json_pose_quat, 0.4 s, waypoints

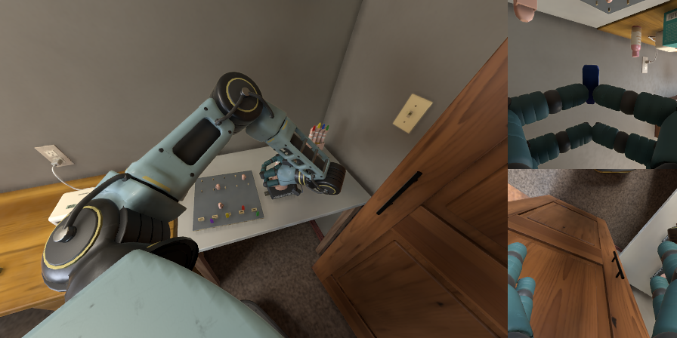R 398 -190 604, 0 0 -100, 0 100 0, 112, tips 19 -66 131, 19 66 131, -19 66 131, -19 -66 131. L 453 286 234, -8 93 -36, -100 -9 0, 2, tips 19 8 109, 19 -11 110, -19 -6 108, -19 6 108. Base. Head 39 46. Camera 117 51 651, 54 44 -71, 63 -78 0
{"right": {"position": [0.398, -0.190, 0.604], "rotation": [0.001, 0.000, -1.000, 0.000], "gripper": 0.112, "thumb": [0.019, -0.066, 0.131], "index": [0.019, 0.066, 0.131], "middle": [-0.019, 0.066, 0.131], "ring": [-0.019, -0.066, 0.131]}, "left": {"position": [0.453, 0.286, 0.234], "rotation": [0.381, -0.608, 0.559, 0.416], "gripper": 0.002, "thumb": [0.019, 0.008, 0.109], "index": [0.019, -0.011, 0.110], "middle": [-0.019, -0.006, 0.108], "ring": [-0.019, 0.006, 0.108]}, "base": [0.000, 0.000, 0.000], "head": [0.682, 0.794]}

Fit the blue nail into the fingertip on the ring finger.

{"left": {"position": [0.509, 0.253, 0.262], "rotation": [0.536, -0.435, 0.615, 0.382], "gripper": 0.000, "thumb": [0.019, 0.005, 0.107], "index": [0.019, -0.005, 0.105], "middle": [-0.019, -0.004, 0.106], "ring": [-0.019, 0.004, 0.106]}, "head": [0.679, 0.794]}
